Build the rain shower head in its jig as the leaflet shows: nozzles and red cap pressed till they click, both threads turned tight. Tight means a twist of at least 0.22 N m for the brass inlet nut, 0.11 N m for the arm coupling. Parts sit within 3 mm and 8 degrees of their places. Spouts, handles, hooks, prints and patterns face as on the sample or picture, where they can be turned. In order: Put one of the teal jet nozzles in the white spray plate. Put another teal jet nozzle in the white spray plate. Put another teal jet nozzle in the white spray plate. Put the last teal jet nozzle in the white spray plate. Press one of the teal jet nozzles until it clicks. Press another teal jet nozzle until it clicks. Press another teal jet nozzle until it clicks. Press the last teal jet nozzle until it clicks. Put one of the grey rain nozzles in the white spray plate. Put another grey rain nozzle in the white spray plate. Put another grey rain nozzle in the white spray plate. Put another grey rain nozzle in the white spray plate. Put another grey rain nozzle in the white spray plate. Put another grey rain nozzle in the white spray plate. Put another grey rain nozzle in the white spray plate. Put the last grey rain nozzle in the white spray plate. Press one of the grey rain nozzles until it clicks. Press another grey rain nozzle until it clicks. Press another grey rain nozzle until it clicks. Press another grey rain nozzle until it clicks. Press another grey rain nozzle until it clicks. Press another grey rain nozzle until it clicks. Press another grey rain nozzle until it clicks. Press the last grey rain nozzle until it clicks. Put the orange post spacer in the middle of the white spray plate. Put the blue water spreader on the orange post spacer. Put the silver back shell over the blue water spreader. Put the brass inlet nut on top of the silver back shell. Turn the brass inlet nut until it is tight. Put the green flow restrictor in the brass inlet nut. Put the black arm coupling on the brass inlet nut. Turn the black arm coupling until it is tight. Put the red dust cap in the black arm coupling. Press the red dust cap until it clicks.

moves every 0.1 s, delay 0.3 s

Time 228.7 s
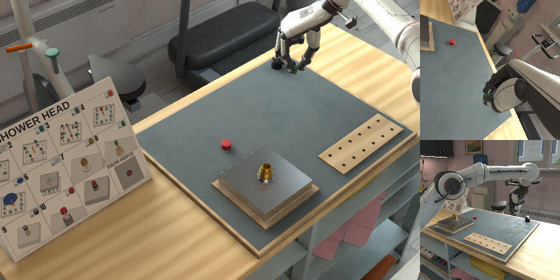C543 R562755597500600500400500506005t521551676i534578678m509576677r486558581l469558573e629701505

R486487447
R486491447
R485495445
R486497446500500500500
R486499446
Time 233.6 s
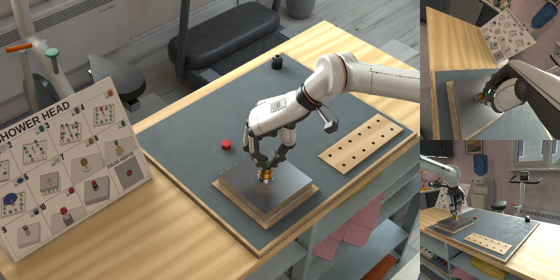C543 R537757501500600500400500506004t521551676i534577678m509576677r486561579l469559572e650672441

R501500500t500498500i500502500m500502500
Rt500497500i500502500m500503500
R501499500t500494500i500507500m500508500r500499502l500499502
Rt500489500i500513499m500518501r500500505l500500504
R501497500t500486500i500519499m500522500r500498505l500499505
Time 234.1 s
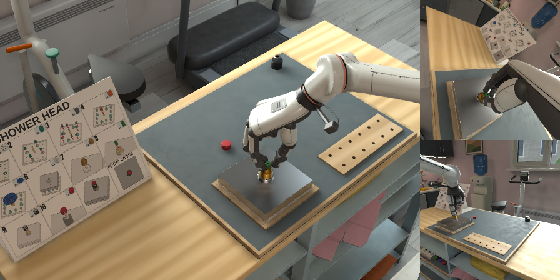C543 R538757501500600500400500506008t521549676i534580679m509577677r486561580l469559572e650672441

R501490500t501490500i500512499m500514500r500495506l501497508
R501483501t501496500m500505500r500496506
R502486508500501500500t500501500m500499501r500498505l501499503
R503492517500502500500t500501500r500500503l501500502
R504496529500504500500r500500503l501500502
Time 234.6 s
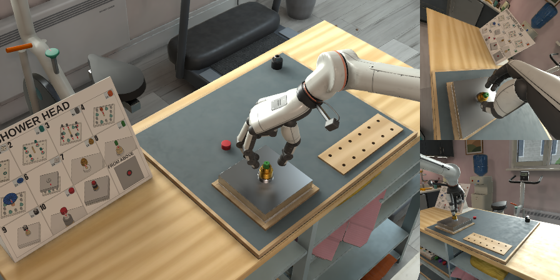C543 R538754501500600500400500506043t521534676i534598678m509599677r486557587l469557580e650672441

R506496539500506500500
R508496547500507500500r500501502l501499502
R508497551500508500500r500501502
R508497553501509500500
R508498553501509500500
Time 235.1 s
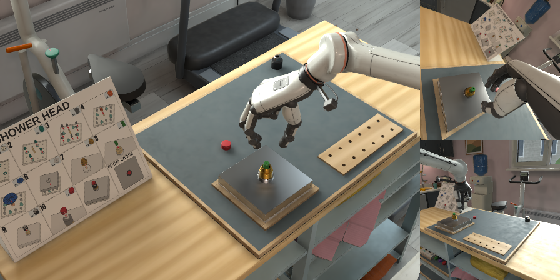C543 R539751516500600500401500513042t521535676i533598678m509598678r486556592l470556584e646672444

R508498552501508500500
R509499554501508500500
R509499553502508500500
R508499553502508500500
R508499552501508500500
